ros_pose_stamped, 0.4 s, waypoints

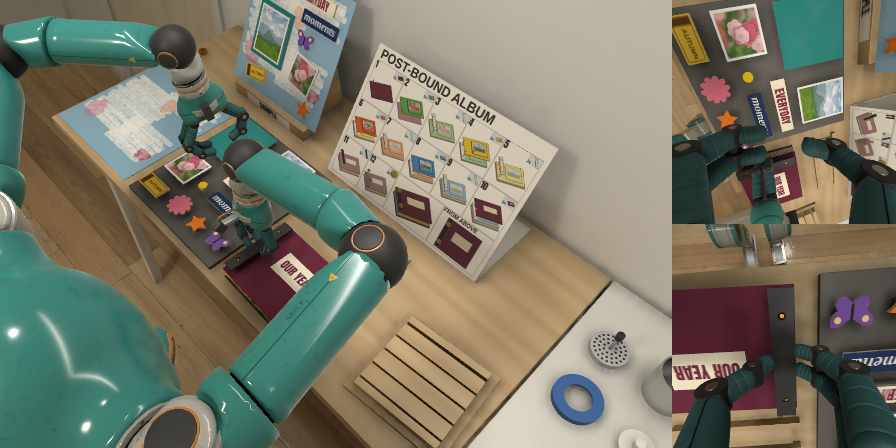R 440 70 51, 0 1 -100, 10 100 1, 18, tips 0 -18 144, 12 18 146, -12 17 146. L 505 223 171, 16 -11 -98, 93 -32 19, 32, tips 0 26 130, 12 -24 130, -12 -24 130. Base. Camera 46 -483 963, 46 41 -79, 67 -74 1
right_pose: {position: {x: 0.4401, y: 0.0696, z: 0.0512}, orientation: {x: 0.048, y: 0.999, z: 0.006, w: 0.000}}
right_gripper: {position: 0.0185}
right_thumb: {thumb_x: 0.0000, thumb_y: -0.0180, thumb_z: 0.1445}
right_index: {index_x: 0.0115, index_y: 0.0176, index_z: 0.1457}
right_middle: {middle_x: -0.0115, middle_y: 0.0175, middle_z: 0.1459}
left_pose: {position: {x: 0.5054, y: 0.2230, z: 0.1706}, orientation: {x: 0.811, y: 0.576, z: 0.035, w: 0.093}}
left_gripper: {position: 0.0323}
left_thumb: {thumb_x: 0.0000, thumb_y: 0.0256, thumb_z: 0.1297}
left_index: {index_x: 0.0115, index_y: -0.0237, index_z: 0.1303}
left_middle: {middle_x: -0.0115, middle_y: -0.0238, middle_z: 0.1302}
base: {forward: 0.0000, left: 0.0000, turn_left: 0.000}

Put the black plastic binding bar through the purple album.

right_pose: {position: {x: 0.4404, y: 0.0699, z: 0.0496}, orientation: {x: 0.049, y: 0.999, z: 0.006, w: 0.000}}
right_gripper: {position: 0.0049}
right_thumb: {thumb_x: 0.0000, thumb_y: -0.0170, thumb_z: 0.1444}
right_index: {index_x: 0.0115, index_y: 0.0166, index_z: 0.1458}
right_middle: {middle_x: -0.0115, middle_y: 0.0165, middle_z: 0.1459}
left_gripper: {position: 0.0328}
left_thumb: {thumb_x: 0.0000, thumb_y: 0.0263, thumb_z: 0.1296}
left_index: {index_x: 0.0115, index_y: -0.0242, index_z: 0.1301}
left_middle: {middle_x: -0.0115, middle_y: -0.0247, middle_z: 0.1305}
